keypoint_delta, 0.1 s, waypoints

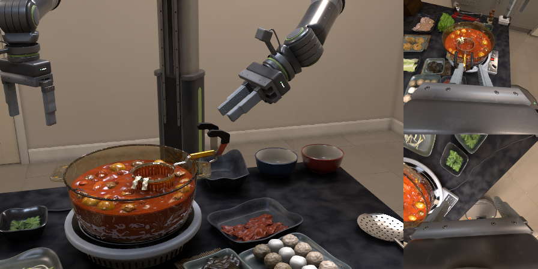R -371 319 993, 0 100 0, -84 0 54, 110. L 53 301 942, -76 56 -33, -40 0 92, 34. Camera 546, 0 35 94, 100 1 0

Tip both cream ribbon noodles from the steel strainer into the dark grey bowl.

R500500500501500500501500499 L485505495
